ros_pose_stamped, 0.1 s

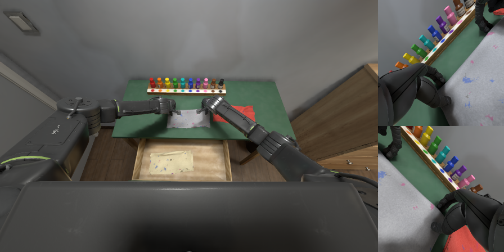R 584 -94 815, 0 0 -100, 99 15 0, 33, tips 12 17 104, 20 62 105, 6 62 105, -9 34 55, -18 32 50. L 576 98 816, 0 0 -100, -99 14 0, 34, tips 12 -16 105, 20 -62 105, 6 -63 106, -8 -33 56, -18 -33 50. Base. Head 0 62. Camera 119 0 1492, 47 0 -88, 0 -100 0
right_pose: {position: {x: 0.5842, y: -0.0940, z: 0.8150}, orientation: {x: -0.651, y: -0.759, z: 0.001, w: 0.002}}
right_gripper: {position: 0.0327}
right_thumb: {thumb_x: 0.0123, thumb_y: 0.0168, thumb_z: 0.1042}
right_index: {index_x: 0.0200, index_y: 0.0622, index_z: 0.1053}
right_middle: {middle_x: 0.0057, middle_y: 0.0621, middle_z: 0.1053}
right_ring: {ring_x: -0.0086, ring_y: 0.0339, ring_z: 0.0555}
right_little: {little_x: -0.0180, little_y: 0.0324, little_z: 0.0502}
left_pose: {position: {x: 0.5761, y: 0.0983, z: 0.8160}, orientation: {x: 0.655, y: -0.756, z: 0.001, w: 0.003}}
left_gripper: {position: 0.0339}
left_thumb: {thumb_x: 0.0121, thumb_y: -0.0160, thumb_z: 0.1050}
left_index: {index_x: 0.0200, index_y: -0.0625, index_z: 0.1054}
left_middle: {middle_x: 0.0055, middle_y: -0.0625, middle_z: 0.1055}
left_ring: {ring_x: -0.0079, ring_y: -0.0333, ring_z: 0.0558}
left_little: {little_x: -0.0183, little_y: -0.0328, little_z: 0.0497}
base: {forward: 0.0000, left: 0.0000, turn_left: 0.000}
head: {pan: 0.002, tilt: 1.082}

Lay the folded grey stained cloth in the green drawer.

right_pose: {position: {x: 0.5841, y: -0.0939, z: 0.8112}, orientation: {x: -0.651, y: -0.759, z: 0.000, w: 0.002}}
right_thumb: {thumb_x: 0.0124, thumb_y: 0.0160, thumb_z: 0.1042}
right_index: {index_x: 0.0200, index_y: 0.0627, index_z: 0.1053}
right_middle: {middle_x: 0.0057, middle_y: 0.0626, middle_z: 0.1053}
right_ring: {ring_x: -0.0087, ring_y: 0.0339, ring_z: 0.0554}
right_little: {little_x: -0.0178, little_y: 0.0324, little_z: 0.0503}
left_pose: {position: {x: 0.5759, y: 0.0986, z: 0.8112}, orientation: {x: 0.655, y: -0.755, z: 0.001, w: 0.003}}
left_gripper: {position: 0.0343}
left_thumb: {thumb_x: 0.0122, thumb_y: -0.0158, thumb_z: 0.1050}
left_index: {index_x: 0.0200, index_y: -0.0624, index_z: 0.1054}
left_middle: {middle_x: 0.0056, middle_y: -0.0625, middle_z: 0.1055}
left_ring: {ring_x: -0.0080, ring_y: -0.0333, ring_z: 0.0559}
left_little: {little_x: -0.0181, little_y: -0.0325, little_z: 0.0493}
base: {forward: -0.0001, left: 0.0002, turn_left: 0.000}
head: {pan: 0.001, tilt: 1.082}
